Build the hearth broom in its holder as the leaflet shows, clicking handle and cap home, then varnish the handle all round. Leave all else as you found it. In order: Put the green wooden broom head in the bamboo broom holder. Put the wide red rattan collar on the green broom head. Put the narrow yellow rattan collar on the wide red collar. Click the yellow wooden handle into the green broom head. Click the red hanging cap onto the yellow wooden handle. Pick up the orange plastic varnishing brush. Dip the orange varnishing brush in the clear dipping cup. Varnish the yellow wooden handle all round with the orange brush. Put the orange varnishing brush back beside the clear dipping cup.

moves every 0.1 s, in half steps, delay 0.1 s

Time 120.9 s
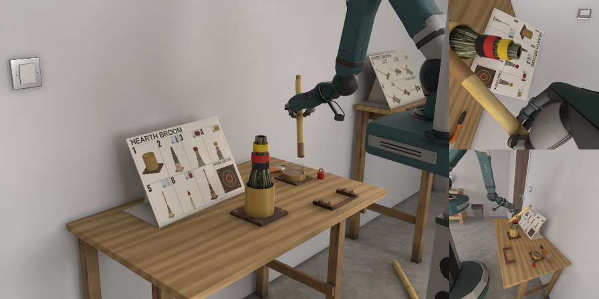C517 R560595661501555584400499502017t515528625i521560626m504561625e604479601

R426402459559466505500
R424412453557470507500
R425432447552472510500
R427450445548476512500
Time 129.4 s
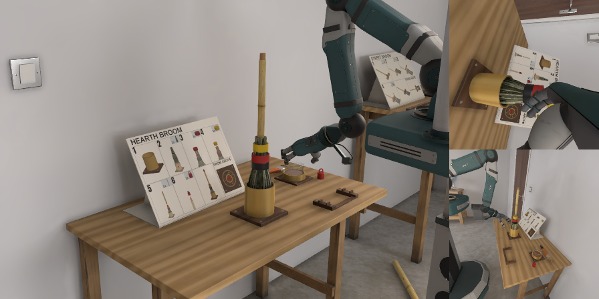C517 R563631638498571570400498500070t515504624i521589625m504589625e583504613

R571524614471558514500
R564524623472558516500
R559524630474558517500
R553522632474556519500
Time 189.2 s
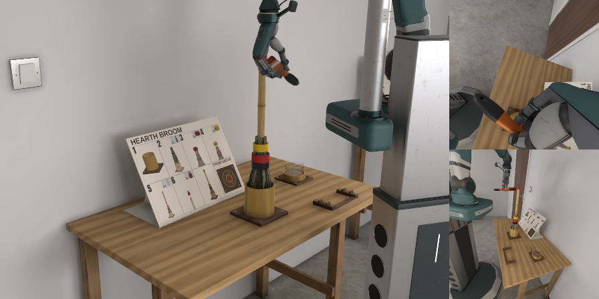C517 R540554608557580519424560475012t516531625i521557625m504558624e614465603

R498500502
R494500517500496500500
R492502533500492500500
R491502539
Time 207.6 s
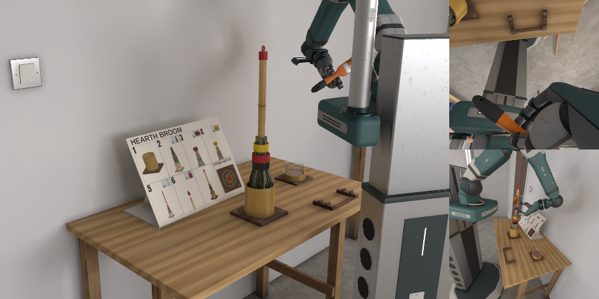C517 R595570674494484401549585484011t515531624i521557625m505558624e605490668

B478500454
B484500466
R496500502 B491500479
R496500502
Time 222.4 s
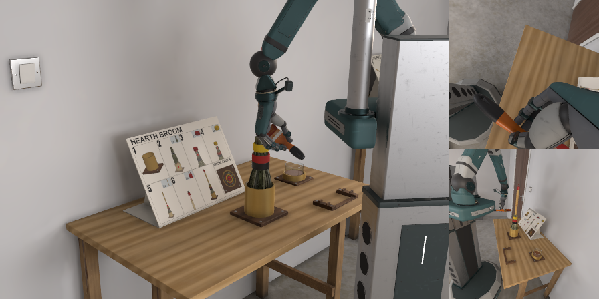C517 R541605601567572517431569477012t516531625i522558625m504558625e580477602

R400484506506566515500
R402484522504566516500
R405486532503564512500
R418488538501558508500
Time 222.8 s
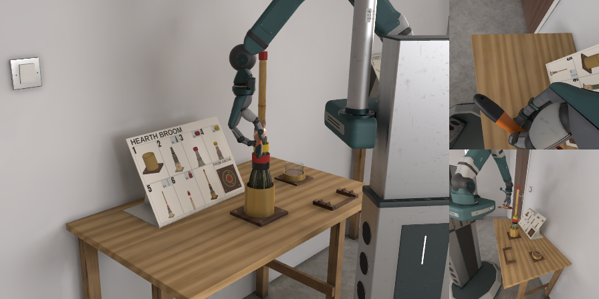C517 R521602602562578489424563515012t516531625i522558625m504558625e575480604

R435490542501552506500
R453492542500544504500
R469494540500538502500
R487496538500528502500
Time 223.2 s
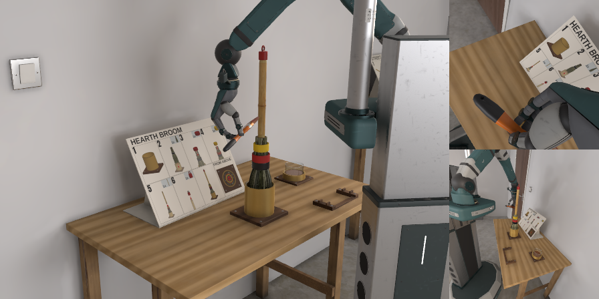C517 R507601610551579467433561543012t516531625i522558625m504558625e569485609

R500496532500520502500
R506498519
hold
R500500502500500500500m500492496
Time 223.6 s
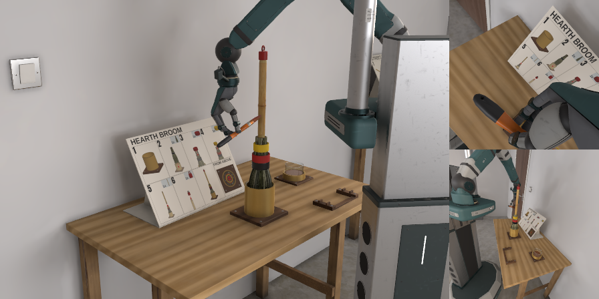C517 R507600615547580463437560549012t516531625i522558625m504558625e570485611

hold
hold
R507498505
R512498513500498500500
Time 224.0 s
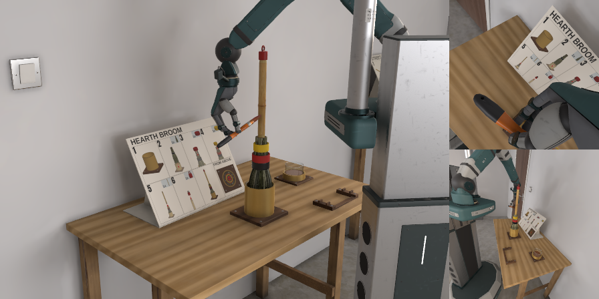C517 R507600615547580463437560549011t516531625i522558625m504558624e570485611

R517498520
R521500524
R518502518
R511504509
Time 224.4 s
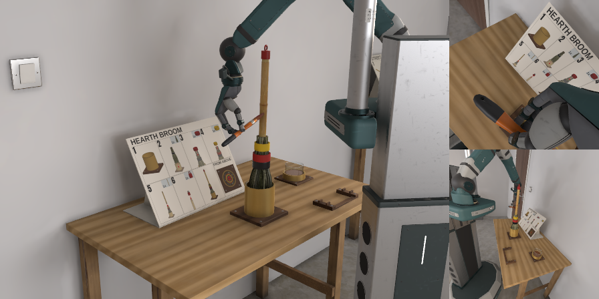C517 R511600619547580463437560549011t516531625i522558625m504558624e572483613

R510508501500502500500
R510514499
R508524499
R504534500
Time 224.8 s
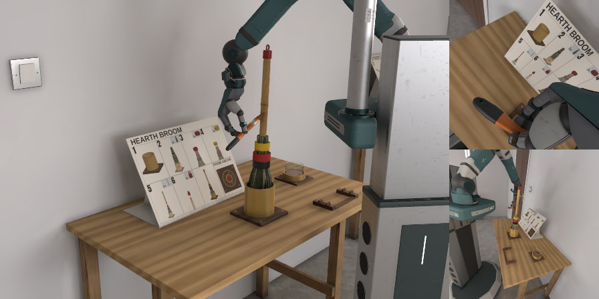C517 R513603619547580463437560549011t516531625i522558625m504557624e572484614

R500536498
R498534498
R500532500
R500532500
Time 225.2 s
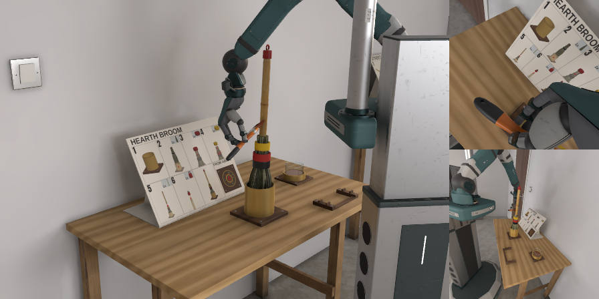C517 R512610619547580463437560549011t516531625i522558625m504557624e569486614

R500524500
R500516500
R502508500
R500502498
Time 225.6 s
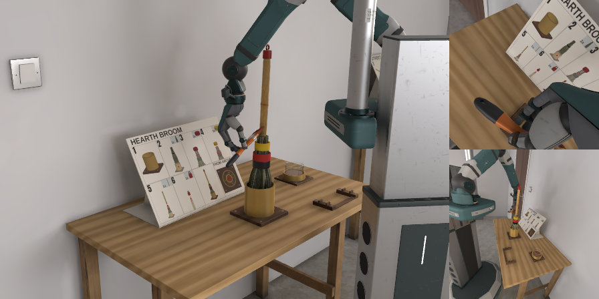C517 R512614619547580463437560549011t516531625i522558625m504557624e566489615

R491490489
R481480478
R474472473
R470470473500502500500
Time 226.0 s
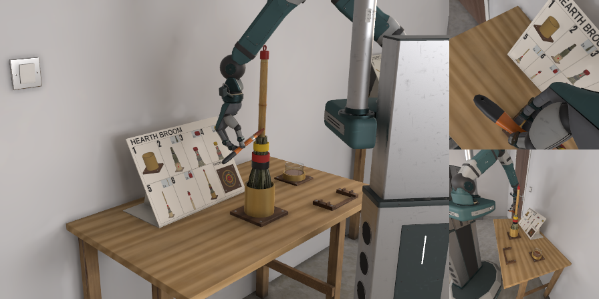C517 R510612616547580463437560550011t516531625i522558625m504557624e566489613

R460470489500514498500
R451470508500528496500
R446474533500542496500
R446478553500554496500
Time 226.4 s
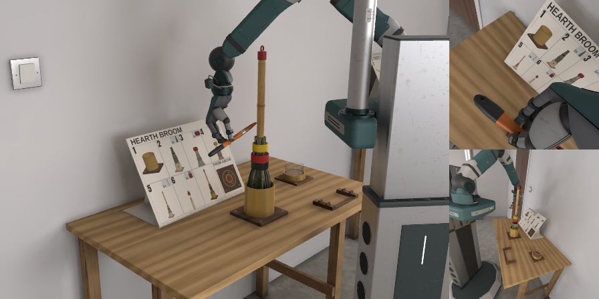C517 R501606615543579457445561557011t516531625i522558625m504557624e565490612

R452480570500562496500
R460478580501566496500
R471478586501568496500
R481476591501568496500
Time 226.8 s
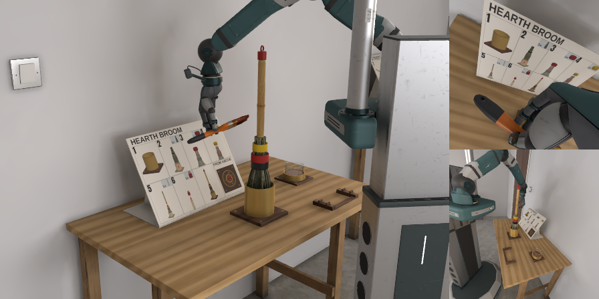C517 R490601631519578441483562576011t516531625i522558625m504557624e561495620

R498480595502566498500
R510484596502566500500
R526492592502566502500
R535498584504564503500
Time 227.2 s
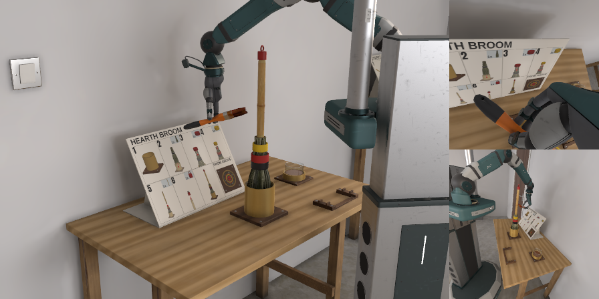C517 R489598648495579439516561577011t516531625i522558625m504557624e563496626

R539506570504558503500
R541510557502552504500
R541510541502544504500
R542510529502536504500i499490496m501493496
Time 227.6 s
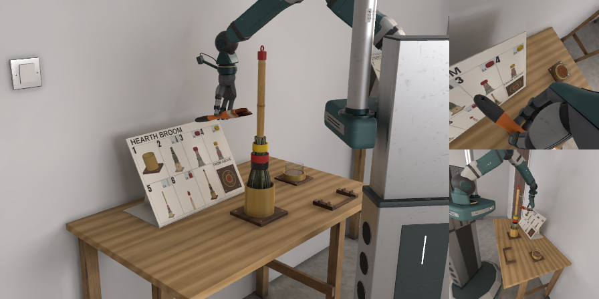C517 R497599664467580450546560565011t516531625i522558625m504557624e570492633

R540508511502526504500
R536506498500516502500
R521502493m500494497
hold
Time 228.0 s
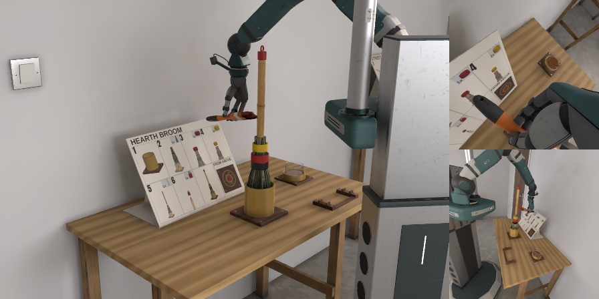C517 R504601665460580455553560559011t516531625i521557625m505558624e573488632

hold
hold
R507500493500502500500
R515500488500504500500
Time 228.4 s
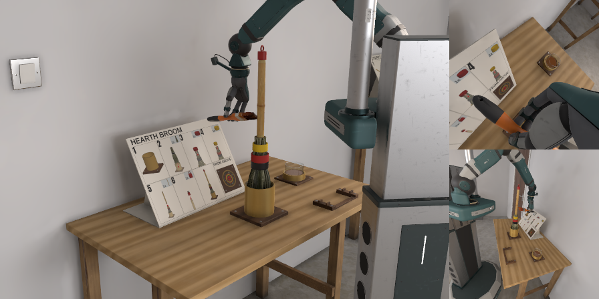C517 R504601665460580455554560559011t515531625i521557625m505558624e573488632

R522500481
R522500479
R516500482
R509502489
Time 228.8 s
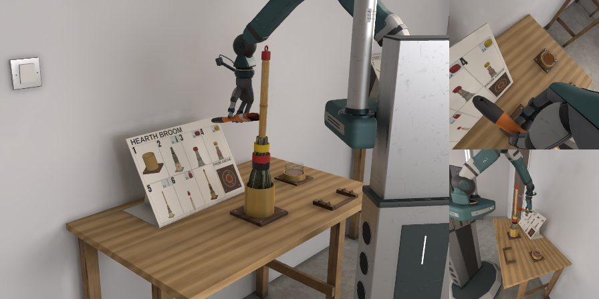C517 R508601661459580456555560558011t515531625i521557625m505558624e576486631

R501508492500502500500
R499514492
R497524494
R500532498
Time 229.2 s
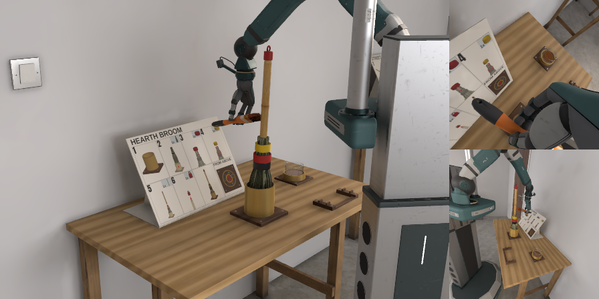C517 R508603659459580456555560558011t515531625i521557625m505558624e575486630

R498534500
R500534502
R500532502
R500532502
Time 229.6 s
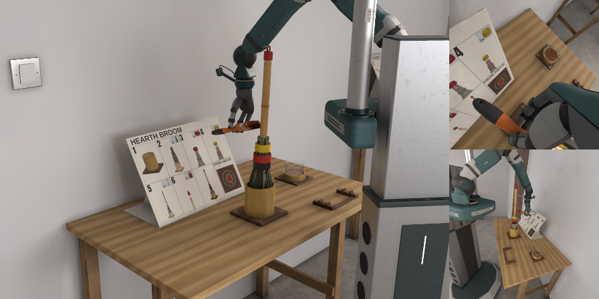C517 R508610659459580456555560558011t516531625i521557625m505557624e572489631

R500524500
R500516500
R502508500
R500502502
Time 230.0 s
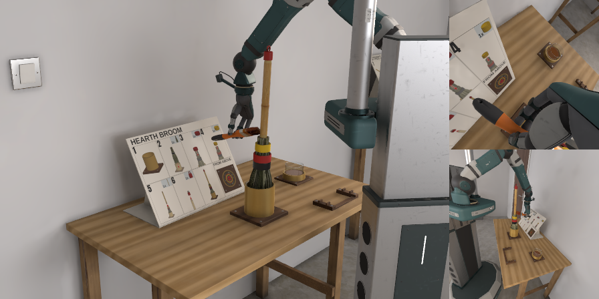C517 R508615660459580456555560558011t516531625i521557625m505557624e570492633

R491490509
R482480520
R475472527t501518494m500494498
R477470529500504500500
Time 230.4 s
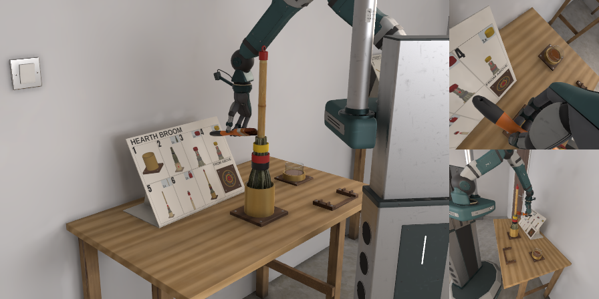C517 R505612662459580456555560558011t515531625i521557625m505558624e570492633

R488462536500512500500
R505450544500524500500
R531436551500540498500
R553428552500552498500
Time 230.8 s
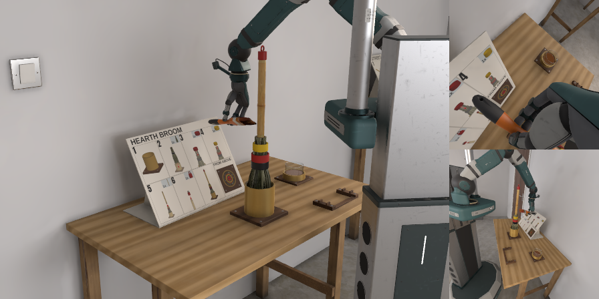C517 R504603671454580462562560551011t515531625i521557625m505558624e572491635

R568420548500560498500
R576414541500564498500
R582410528500566498500
R587408515500564498500
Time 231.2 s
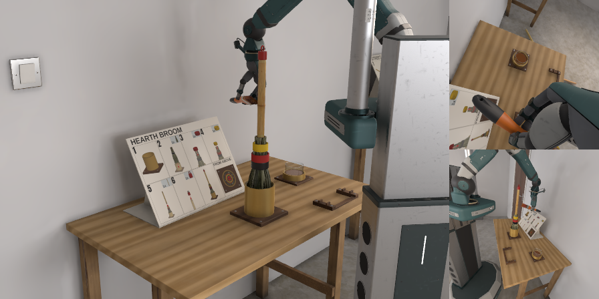C517 R517587681442580484578560520011t515531625i521557625m505558624e583482634

R587408499500564498500
R585412485500562500500
R575424474500556500500t502517495
R567434471500550500500
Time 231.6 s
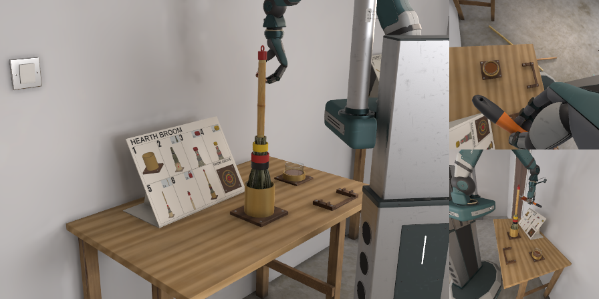C517 R535569681441580511579560485011t515531625i521557625m505558624e599471624

R552446467500542500500
R538456463500532500500
R519470461500518500500
R506482467
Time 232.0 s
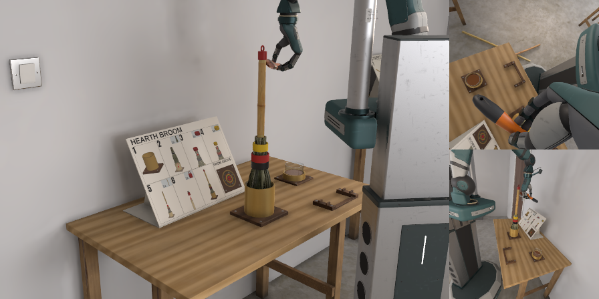C517 R545557674446579528571561464011t516531625i521557625m505558624e613466612

R498494480498502498500
hold
R500500500
hold
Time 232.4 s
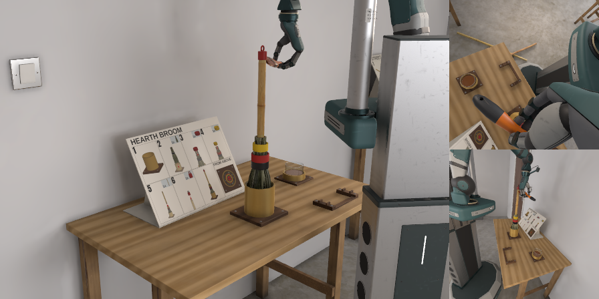C517 R545557672447580528571560463011t516531625i521557625m505558624e614465611

hold
hold
R486496488500494500500
R473492477500488500500
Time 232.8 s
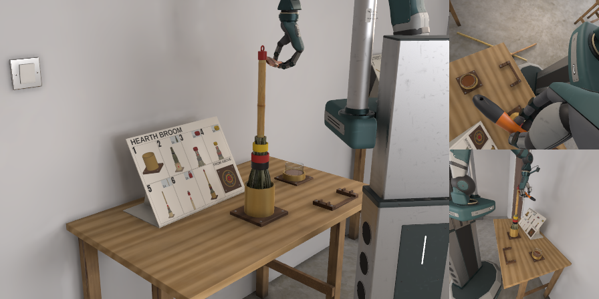C517 R545557671447580527571560463011t516531625i521557625m505558624e614465611

R472492469500490500500
R480496470
R489500477
R493504489
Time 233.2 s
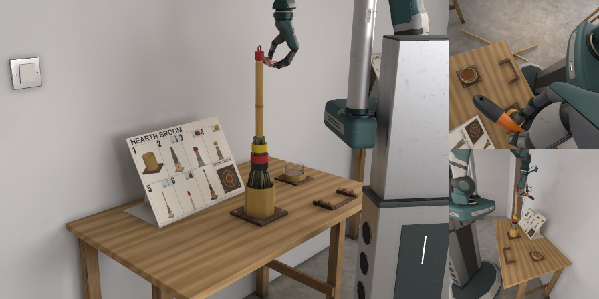C517 R540555665445580525573560467011t516531625i521557625m505558624e613465610

R492510497
R490516499
R494524501500502500500
R500534502
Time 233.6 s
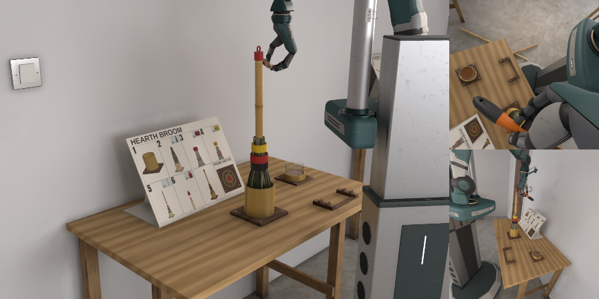C517 R538559665445580525573560467011t516531625i521557625m505558624e611466611

R502552502
R502568504
R502576504
R502578504
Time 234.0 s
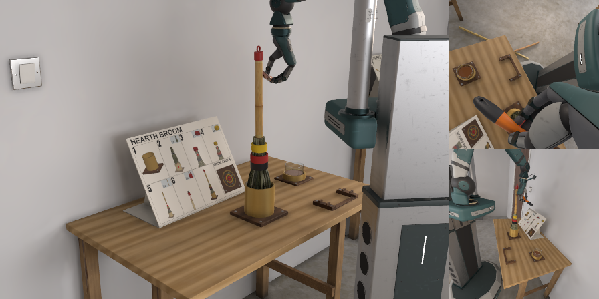C517 R538570665446580525573560467011t516531625i521557625m505557624e608467613

R502576502
R502576502
R502576504
R502576504
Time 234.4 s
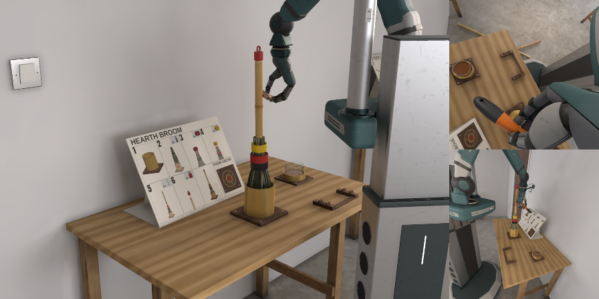C517 R539588666446580525573560467011t516531625i521557625m505557624e599470620

R502576504
R502576502
R502576502
R502572502
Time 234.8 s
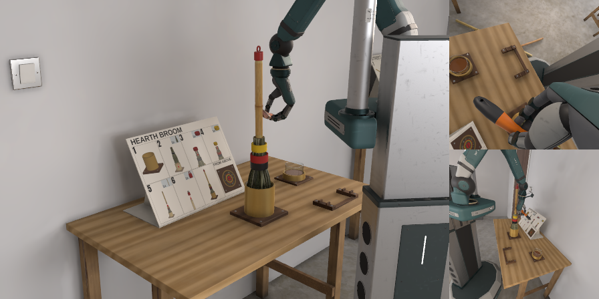C517 R539602667446580525573560467011t516531625i521558625m505557624e592474625

R502558502
R502542502
R502526500
R502516500
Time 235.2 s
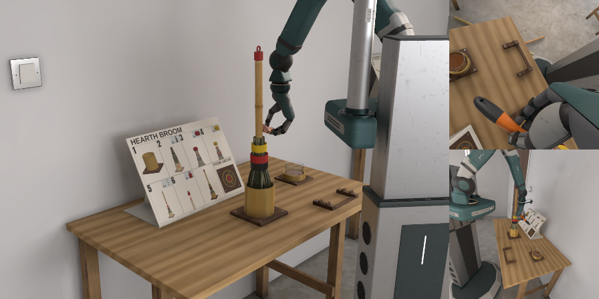C517 R539613667446580525573560467011t516531625i521558625m505557624e585480631

hold
R502502502
R508490513
R513480525
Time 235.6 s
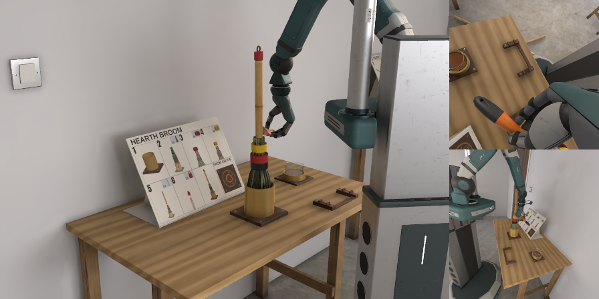C517 R540614668445580525573560467011t516531625i521557625m505557624e584481632

R516474532
R516470534
R512454535495498495500
R508438533489492489500
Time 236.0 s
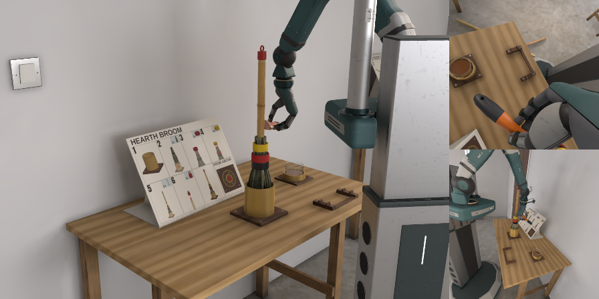C517 R543607675446581524574559466011t516531625i521557625m505558624e590478633

R496414529479480480500
R487398522471470475500
R480382517465464474500
R479376513461462475500
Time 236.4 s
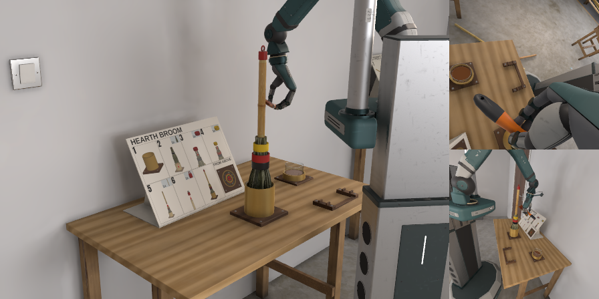C517 R542587679458591499587541472011t516531625i521557625m505558624e591477633

R481384508461466479500
R482398504463470480500
R484416502468474484500t501518494i499491497
R486430504472478487500
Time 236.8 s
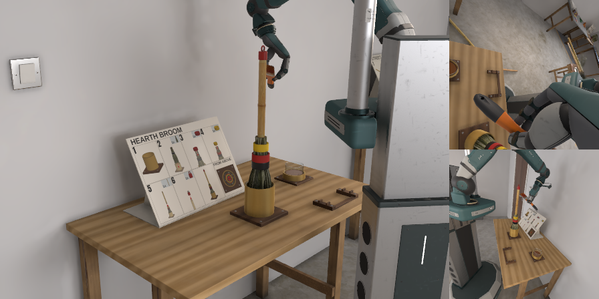C517 R539567679472592471596524483011t516531625i521557625m505558624e588481637

R491446505477484493500
R495460505483488494500
R496478502490494497500
hold
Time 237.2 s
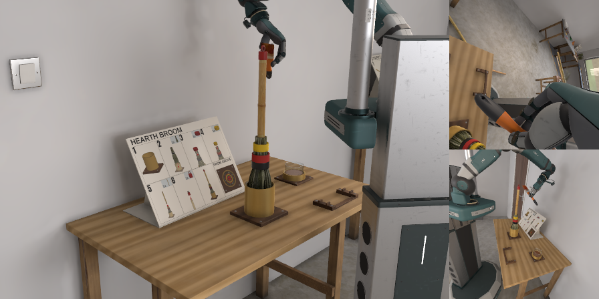C517 R537556679481588455598516490011t516532625i521558625m505558624e583486641

hold
hold
R504500500497492504500
R504500500491484511500
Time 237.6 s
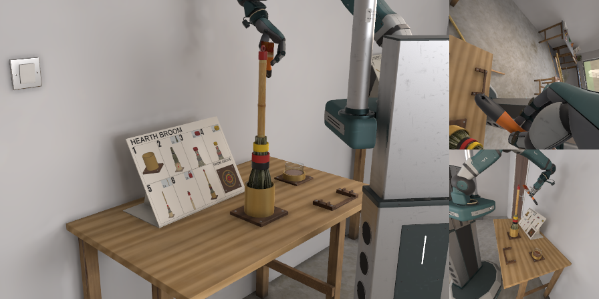C517 R537556679481587455598516491011t516532625i521558625m505558624e583487642

R506500497488474518500
R508502497485466522500
R510504497481458529500
R510504497480452531500
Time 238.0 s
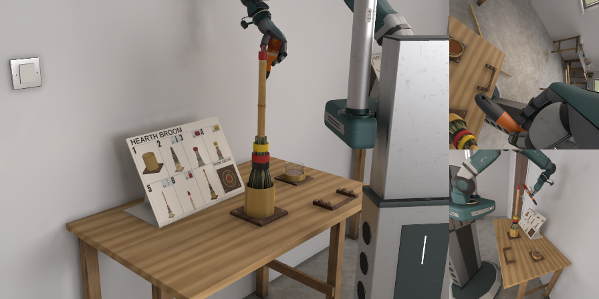C517 R538556678480580443595529508011t516532625i521558625m505558624e584485641

R509502495478448533500
R507502495480444533500
R507502493480444533500
R507502493480444531500
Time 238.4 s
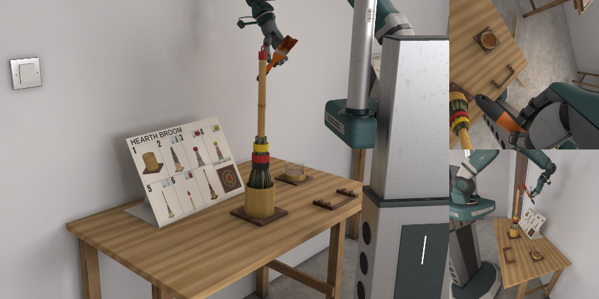C517 R540557676489566426577553535011t516532625i521558625m505558624e587483641

R507502493482444531500
R505502495482442531500
R505502493481442529500
R505502493481442527500
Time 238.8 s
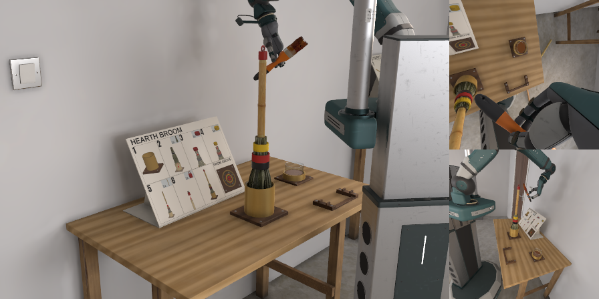C517 R543557674512553416541575553011t516532625i521558625m505558624e588483640

R505502491483440526500
R507500491483440526500t500517495
R507500491483440526500
R507500491483440524500
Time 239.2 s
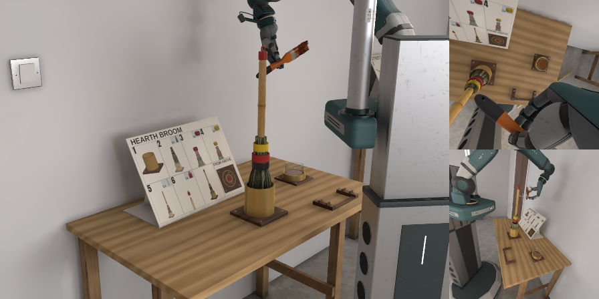C517 R544557673534548419507584553011t516532625i521558625m505558624e588482639

R505500491485438524500
R507500489485438524500
R506498487485438524500
R508498487485438522500
